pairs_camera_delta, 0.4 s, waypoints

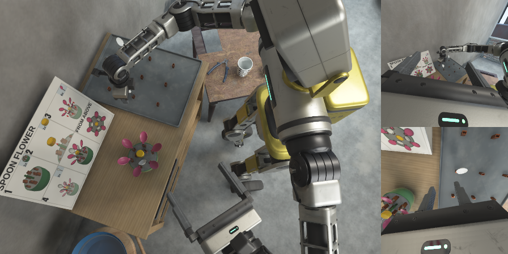R -249 -126 1048, -6 30 95, 1 -95 30, 46. L 16 110 527, -53 -75 40, 84 -42 33, 110. Base. Camera 1113, 0 -30 -96

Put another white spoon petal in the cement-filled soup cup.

R: position x=-15 y=-45 z=+34 rotation rx=-0.1 ry=+8.3 rz=+15.3 | L: position x=+0 y=+0 z=+0 | base forward=+0 left=+0 turn_left=+0.0
